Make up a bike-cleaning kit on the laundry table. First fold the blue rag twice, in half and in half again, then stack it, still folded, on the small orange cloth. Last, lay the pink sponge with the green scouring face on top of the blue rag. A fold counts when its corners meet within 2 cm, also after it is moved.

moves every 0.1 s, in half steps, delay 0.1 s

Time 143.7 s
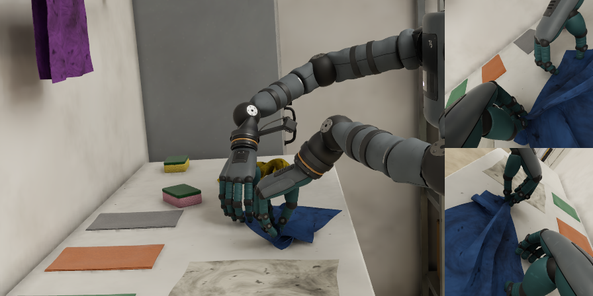C511 R508597557503600498467499406048t516516625i521578625m504579625r487578622l472580610e562529619 L519593518492599511597510478000t516459624i522446627m504449625r487453621l472451609e576552446

R492500516502518501500
R493498518500518500500t499499499
R493498518500518500500
R493498518499518502500
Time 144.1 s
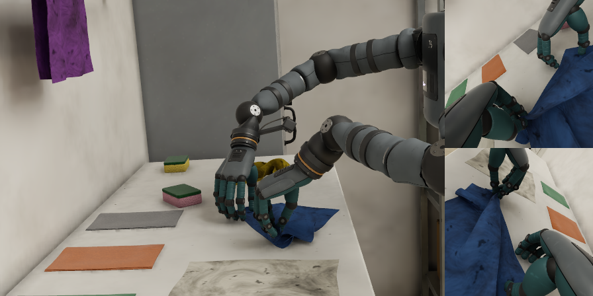C511 R506597561503600498454500411048t515515624i521578625m504578625r487578622l472580610e563527622 L519593518492599511597510478000t516459624i522446627m504449625r487453621l472451609e576552446

R496498515499516502500t499498500i500501500m500501500r500502500l500502500
R501496508
R503490503500502500500
R503480500
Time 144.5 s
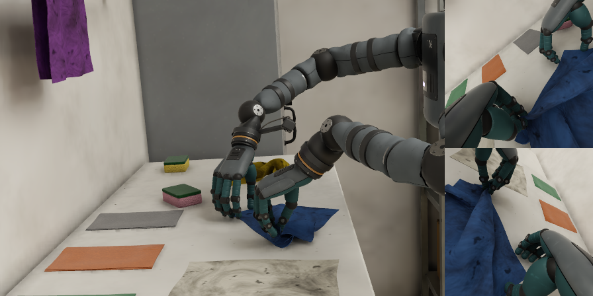C511 R505596563503600497447499415050t515514624i521579625m504579625r487580622l472582610e564526623 L519593518492599511597510478000t516459624i522446627m504449625r487453621l472451609e576552445

R503466500
R503452500
R503452500e499470502
R503472500e497480497
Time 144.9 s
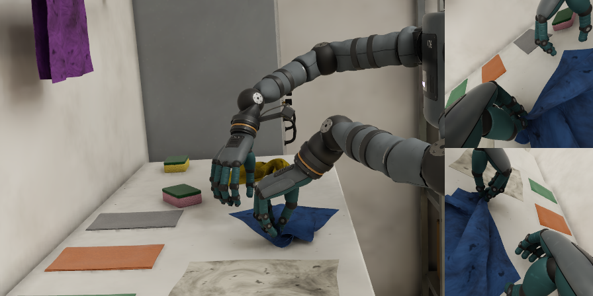C511 R505588563502600497447499415051t515514624i521579625m504579625r487580622l472582610e565522624 L519593518492599511597510478000t516459624i522446627m504449625r487453621l472451609e576552445

Re497496497
Le496504502
Re498506496 Le499494502
hold
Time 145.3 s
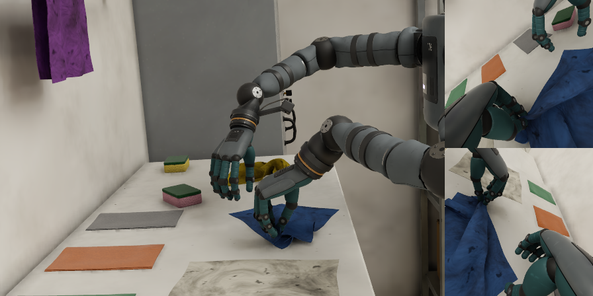C511 R505586563502600497448499415051t515514624i521579625m504579625r487580622l472582610e565519625 L519593518492599511597511478000t516459624i522446627m504449625r487453621l472451609e576552445

hold
hold
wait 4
R534492499t501501500r500498500l500498500 Lt500488496i499510497m500502499r500499501l500499500
R562484499t501509500i500496500m500498500 L502496501t500492497i499507497m500501499r500497501l500497500
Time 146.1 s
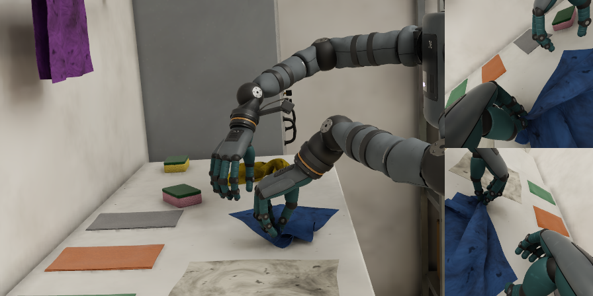C511 R505586563503600497447499415051t514514624i521579625m504579625r487580622l472582610e566519626 L519593518492599511597510478000t516459624i522446627m504449625r487453621l472451609e576552445

R571484498503500500500t500503500i500498500l500500499 L504472501498500496500t499503500i499497499m500493500r500492500l500492500
R571490496t500509500i500496500m500498500l500499500 L503448503497502495500t499513500i499487500m500487500r499479502l500485500
R569494494t500498500i500501500e519476518 L500450503497504495500t499521500i499482499m500479500r500476501l500482500
R568496493i500501500 L497462503497508495500t499507500i500495499m500496500r500495500l500497500
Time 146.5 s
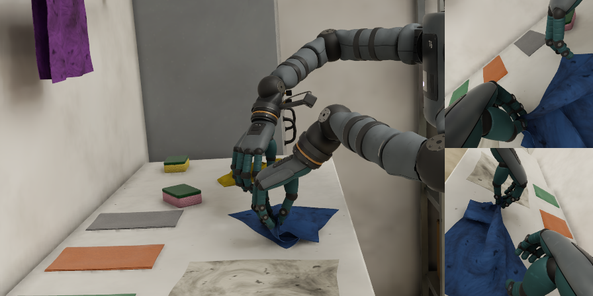C511 R521583562502600499447500415041t515520624i521576625m504577625r487578622l472581609e572513633 L519586518495599509597508477010t515465624i521439626m504441625r487439623l472440609e572549446

R566500489498500499500 L495474516497514495500t500501500i500501499m500499500r501502498l501498500
R567502485 L488484531495522496500t500501500i500500499m500499500r500500499l501495500
R566506479 L481490549497532497500t500509500i500491500m500490500r500490499l501489500
R564510472498500499500 L474492564498540499500t500512500i500487500m500487500r500487500l500488500
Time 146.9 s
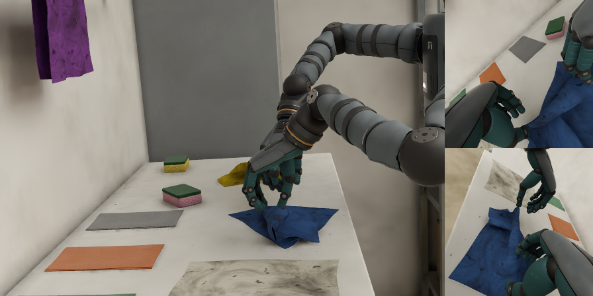C511 R533583560503600498447500415045t515517624i521577625m504577625r487578622l472580610e575511635 L517581521499600507594504467020t515471624i521436625m504436625r487436622l473435610e568548449

R564514469 L473494571498542499500l500490500
R558516470498500499500 L475496572497542500500t500505500r500495500
R536510481 L482500570499540502500
R513502493498500499500 L484504567500538500500
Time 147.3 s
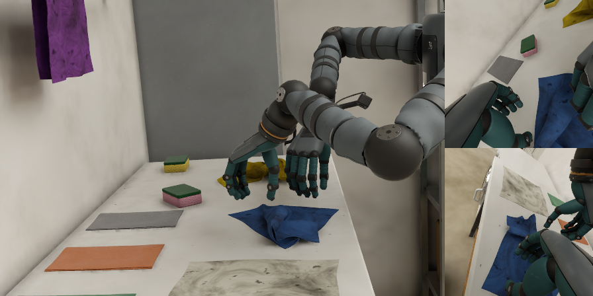C511 R547587553503600497447499415045t515517624i521577625m504577625r487578622l472580610e575515636 L511580538502600505577501436045t515483624i521423625m504423625r487423622l473421610e556548463

R504500498 L488512565500536500500
L490518566502536501500
L493526569502536501500
L494528565500534500500
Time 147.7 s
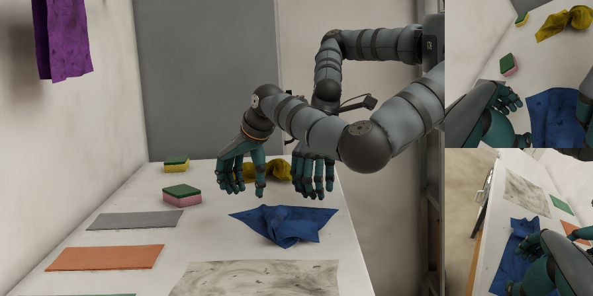C511 R548587553504600497447499415045t515517624i521577625m504577625r487578622l472580610e575515636 L508584554504600504556501417045t515483624i521423625m504423625r487422622l473421610e551548476

L498518540499520502500
L501506511500506503500
L503498497
hold
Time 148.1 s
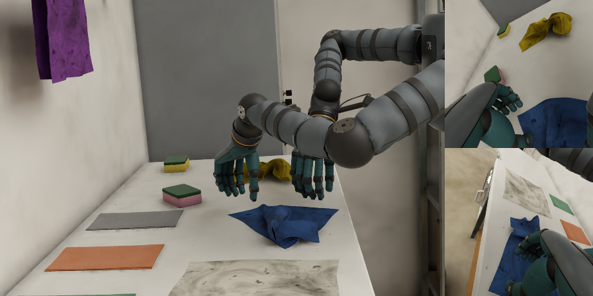C511 R548587553504600496447499415045t515517624i521577625m504577625r487578622l472580610e575515636 L507587561504600503544501410045t515483624i521423625m504423625r487422622l473421610e550548481

hold
L503500500
R501500498
R503500497
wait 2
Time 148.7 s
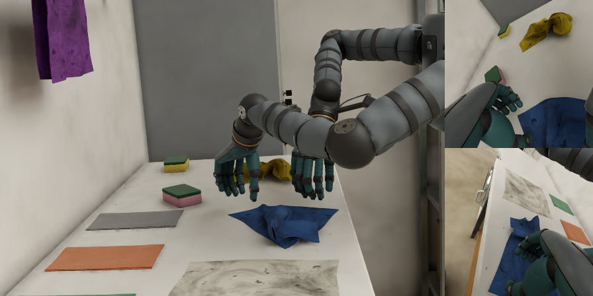C511 R548587553504600496447499415045t515517624i521577625m504577625r487578622l472580610e574515636 L507587561504600503545501411045t515483624i521423625m504423625r487422622l473421610e550548481

hold
R503526500 L502524494
R503552503 L505548491
R503548503 L503548493
R503532500 L503530497e506506502
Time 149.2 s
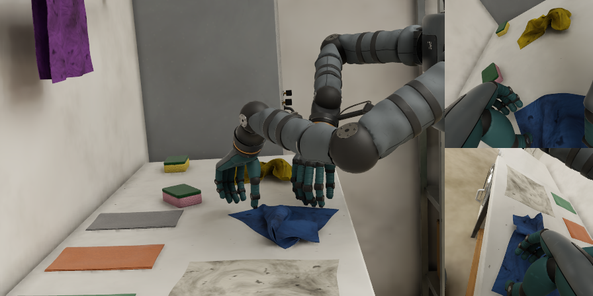C511 R548592553504600496447499415045t515517624i521577625m504577625r487578622l472580610e574519635 L508592560504600503545501411045t515483624i521423625m504423625r487422622l473421610e551551481

R504516498 L503514500e500498503
hold
hold
hold
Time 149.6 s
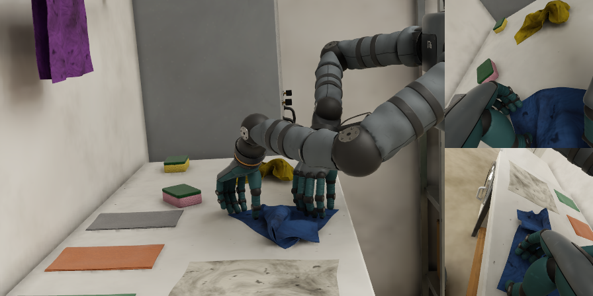C511 R548597553504600496447499415045t515517624i521577625m504577625r487578622l472580610e574522635 L507597560504600503545501411045t515483624i521423625m504423625r487422622l473421610e552551481

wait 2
R501502498 L504502498
R501506498 L504504498
R504510498 L503504500
R504512498
Rm500501501 L501504498
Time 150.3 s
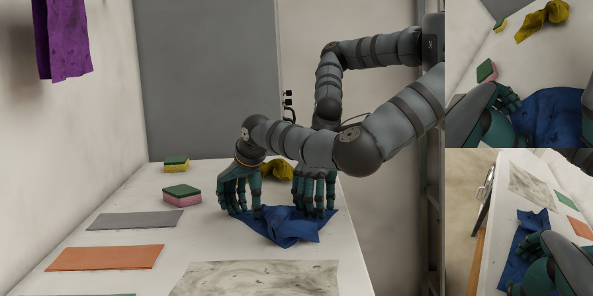C511 R548597553504600496447499415046t515516624i521577625m504577625r487578622l472580610e574523635 L508597560504600503545501411046t515484624i521423625m504423625r487422622l473421610e552552481

R504510501 L501506498
Rt500501501
hold
hold
Rt500505500i500496500m500495500r500495500l500497500 Lt500493500i500505500m500504500r500505500l500503500
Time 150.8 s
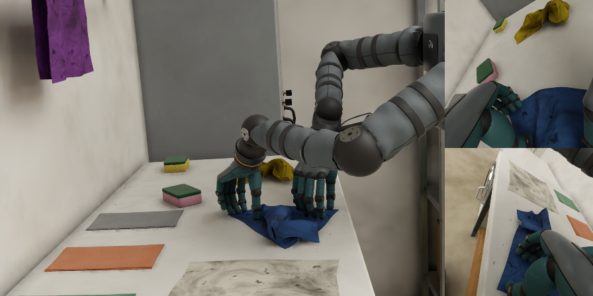C511 R548597553504600497447499415046t515516625i521577625m504577625r487578622l472580610e574523635 L508597560504600503545501411046t515484624i521423625m504423625r487422622l473421610e552552481

R504510501
Ri500496500r500495500l500497500 L504508498m500505500r500505500
R503508500t501505500i500496500m500495500r500495500l500497500 Lt500495500i500505500m500504500r500505500l500503500
Ri500496500m500496500r500495500l500496500 L504506498501502498500m500504500r500505500l500503500
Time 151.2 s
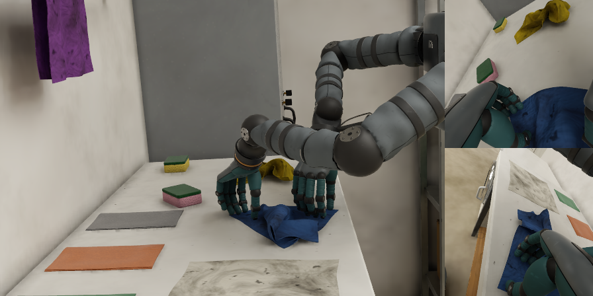C511 R548597553504600497448499415039t514518624i521573625m504571625r487573622l472576610e573523634 L508597560504600503545501411036t514479624i521428625m504428625r487428622l473424610e552552481

Rt501505500i500496500m500496500r500495500 Lt501496500i500505500m500504500r500505500l500503500
Rt500505500i500496500m500496500r500495500l501496500 Lt501496500i500505500m500504500r500505500l500504500
R504510501t500505500i500496500m500496500r500495500l501495500 Lt501495500i500505500m500504500r500505500
Rt500505500i500496500m500496500r500495500 Li500505500m500504500r500505500l500504500
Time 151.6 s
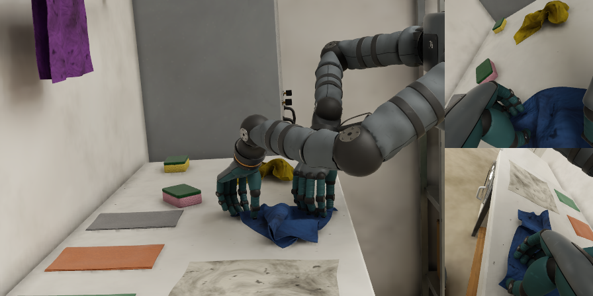C511 R548597553504600497448499415031t515521625i521568625m504566625r487566622l473571610e573523634 L508597560505600503544501410027t515476624i521434625m504433625r487434622l473428610e552552481

R503508500t500506500i500496500m500496500r500495500l500495500 Lt500495500i500505500m500504500r500505500l500505500
Ri500496500m500496500r500495500l500495500 Lt500495500i500505500m500504500r500505500
Rt500506500i500496500m500496500r500495500l500495500 Lt500495500i500505500m500504501r500505500l500505500
Rt500506500i500496500m500496500r500495500l500494500 Lt500495500i500505500m500504501r500505500l500506500
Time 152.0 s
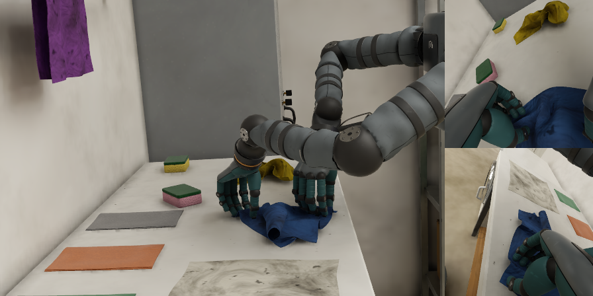C511 R548597553504600497447499415023t515525625i521563625m504562625r487560622l473565610e573523634 L508597560505600503544501410017t515471624i521440625m504438625r487440622l472433610e552552481

Rt500506499i500496500m500496500r500495500l500494500 Lt500495500i500505500m500504500r500505500l500506500
Rt500506499i500496500m500496500r500495500l500494500 Lt500495500i500505500m500505500r500506500l500506500
R504510501t500506500i500496500m500496500r500495500l500494499 Lt500495500i500506500m500505500r500506500l500506500
Ri500496500m500496500r500494500l500494499 Lt500495500i500506500m500504500r500506500l500506499
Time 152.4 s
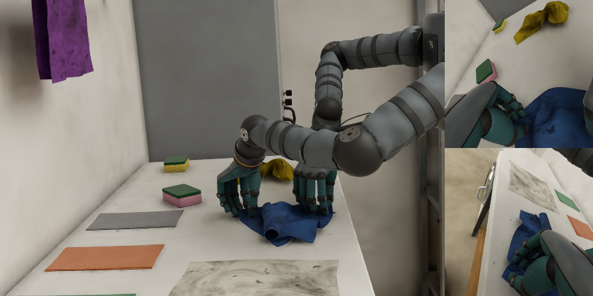C511 R548597553504600497448499415011t515531624i521558625m504556625r487554622l472558610e574523635 L508597560505600504544501410005t515466624i521446626m504444625r487447622l472441610e552552481

Ri500496500m500496500r500494500l500494500 Lt500495500i500506499m500504500r500506500l500506499
Rt500505500i500495500m500496500r500494500 Lt500494500i500506499m500504501l500506500
Rt500505500i500495500m500496500l500495500 Lt501497499m500504500l500505500
Rt500505500i500495500m500496500 Lt500498499m500505500l501505500
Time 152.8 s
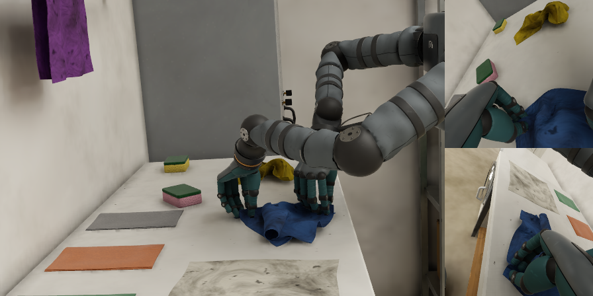C511 R548597553504600496448499415002t515536624i521553626m504552625r487547622l472552609e574523635 L508597560504600504544501410001t515465626i521449626m504448626r487452622l472448609e552552481

R502508501i500495499m500496500 L503508497t500494498i500504499m500501499
Rt500502500i500495499m500497500 Lt502477493i499511496m500504498
Rt501519494i499489496m501495498 Lt505462483i498519491m500508495
R503510503t504535484i498481491m501492495 Lt507453473i496525486m501512493
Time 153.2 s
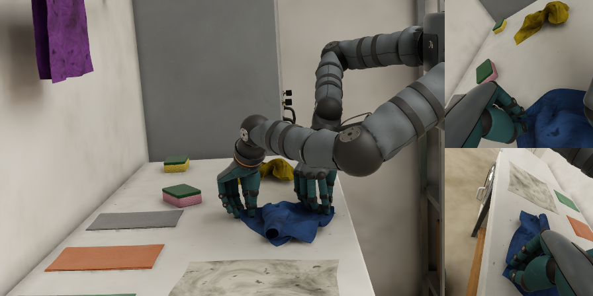C511 R548597553504600496448499415000t515535625i522551626m504550626r487547622l472549609e574523635 L508597560505600504544501410000t515463625i522449626m504449625r487453622l473451609e552552481

Rt506546473i497474486m501488492
Rm501488493 L503508500i497527486m502510494
R503510503 Li496527486
L504508498t506456474
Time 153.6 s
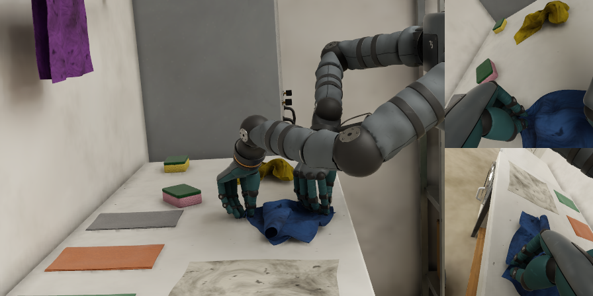C511 R548597553504600496448499415000t515539624i521551626m504550625r487547622l472549609e574523635 L508597560505600504544501410000t516461624i522448626m502453623r487453622l473451609e552552481

Li496528485m503509495
Rt506542475 Lt506456473
R503506503t506540477i498475488 L504504498t505458475i496527486m503508496
R504486501501496498500t504534482i498479490m501490495 L503484497499502502500t504464481i497524489m502506497
R506460499504490498500t504529486i498482492m501492496 L501458496496504502500t503468485i497521490m502506497
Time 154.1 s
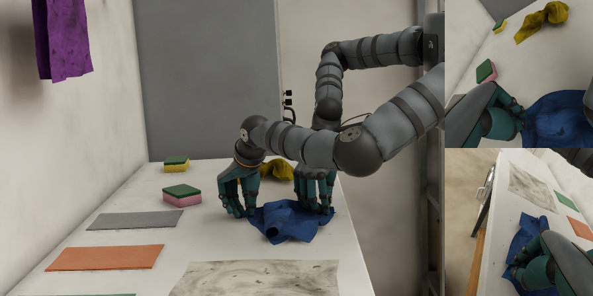C511 R548597553504600496448499415000t515539624i521552626m504549625r487547622l472549609e574521635 L508597560505600503544501410000t516460625i522448626m505452624r487453622l473451609e552551481

R505440494503486500500t503526488i498483493 L499438492497508503500t501471487i497520491m499506497
R506436489500484500500t502524490i497484494m501495498 L498432483497510503500t501473489i498519492m500505498
R503434484500482500500t501523491i495485494 L490432471497512503500t501475490i498518493m500505498
R496434479502480501500t501522492i495487495 L482432462499514504500t501477491
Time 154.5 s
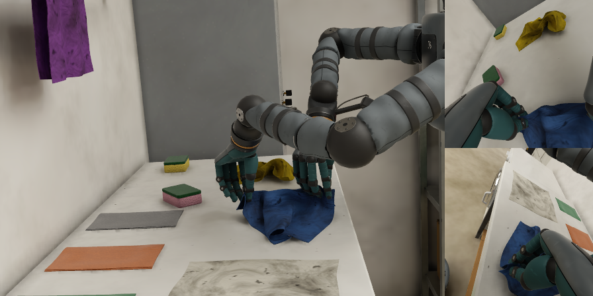C511 R548584552505600498458500409000t516539624i524551626m504548625r487547622l472549609e573509634 L506584557503600501538500408000t516460625i520446627m504451625r487453622l473451609e549545479

R493436471502478501500t502521492 L475434449500514503500i501518493m501504498
R493436464500476500500 L472434439499516502500t501478491
R494434459500476500500t502520492e480476471 L475434433499516502500m500503498
R496436458500476500500e478478467 L480434432499516502500i494515494
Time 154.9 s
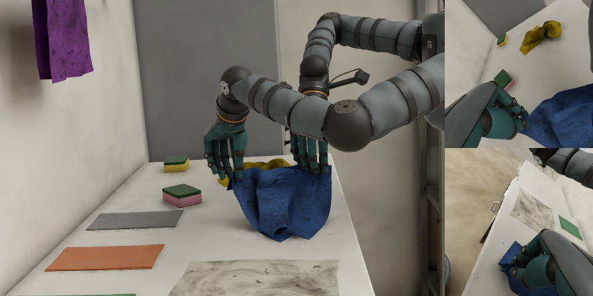C511 R546569545504600499474500403000t516539625i521552626m504548625r487546622l472549609e570502628 L500569546500600500527500404000t518461625i526449626m505453624r487453622l473451609e547537474

R499438453500476500500 L487438433499516502500
R502440450500478500500t501519493 L493440435497514500500t500478491
R507444444500480500500 L499442435496512499500
R510446436500480500500 L500444433494512498500t501479492
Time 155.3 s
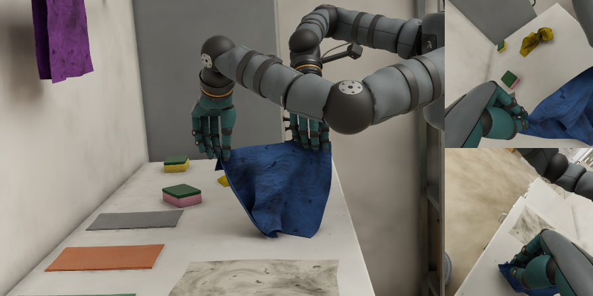C511 R545556535504600500491501400000t516539625i521552626m504548625r487547622l472549609e564498619 L497555531500600499516499401000t516461625i522448626m504453624r487453622l473451609e547529469

R514446426500482500500 L504446431493514499500
R516450426500484500500e477480430 L507450434490512500500
R513468452499488502500e487486453 L507468457493506499500
R507490485 L503488487
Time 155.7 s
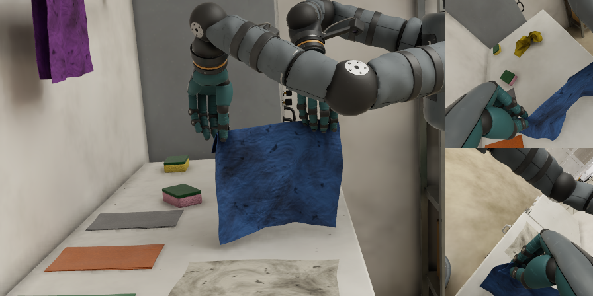C511 R548545519504600501505501400000t515539625i521552626m504548625r487547622l472549609e560494605 L497544516500600494507494400000t516461625i522448626m504453624r487453622l473451609e547522466

hold
R502502507
L503500503
hold
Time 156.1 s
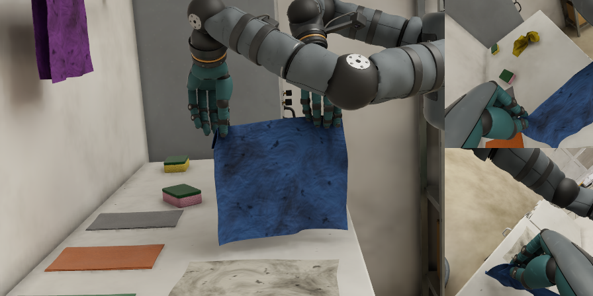C511 R548544518504600501506500400000t515539625i521552626m504548625r487547622l472549609e559494605 L497544515500600493506493400000t516461625i522448626m504453624r487453622l473451609e547522466

hold
hold
hold
hold
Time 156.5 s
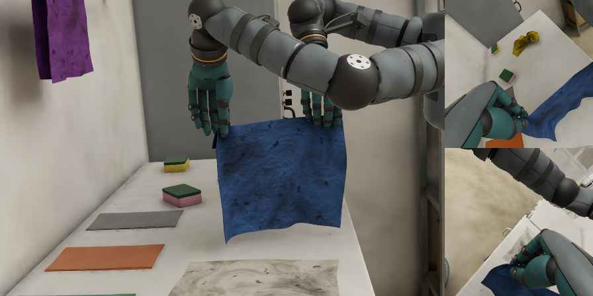C511 R548544518503600501506501400000t515539625i521552626m504548625r487547622l472549609e559494605 L498544515500600493507493400000t516461625i522448626m504453624r487453622l473451609e547522466

hold
hold
hold
hold
